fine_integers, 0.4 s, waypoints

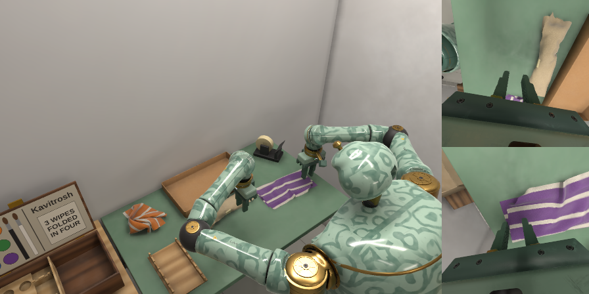R 527 -236 35, 1 5 -100, 12 99 5, 28. L 513 124 101, 0 -1 -100, 100 -3 0, 27. Base. Camera -165 651 1087, 64 -43 -64, -58 -82 -4
52697,-23621,3539,1880,31263,820,2803,51319,12381,10110,22490,21838,-90,2710,0,0,0

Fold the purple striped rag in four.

52585,-23981,3059,1883,31265,809,2503,51320,12380,10115,22493,21838,-83,2710,0,0,0
